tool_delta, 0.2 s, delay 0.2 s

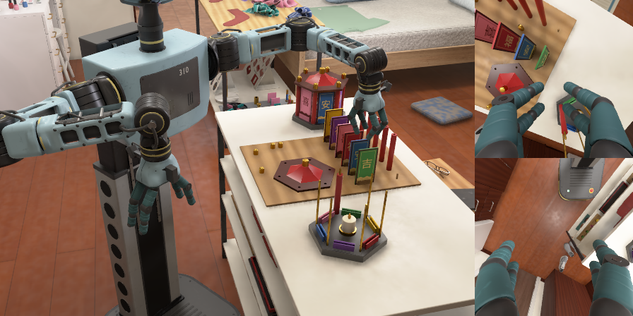R -166 665 902, 0 100 0, 68 0 74, 112, tips 19 -66 131, 19 66 131, -19 66 131, -19 -66 131. L 370 741 1385, 9 99 7, 62 0 -79, 28, tips 19 22 131, 19 -22 131, -19 -22 131, -19 22 131. Base. Camera 979, -1 51 86, 100 1 0

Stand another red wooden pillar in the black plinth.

R500500500 L608477539499498505500t500500500i500499500m500501500r500500500 B500500500
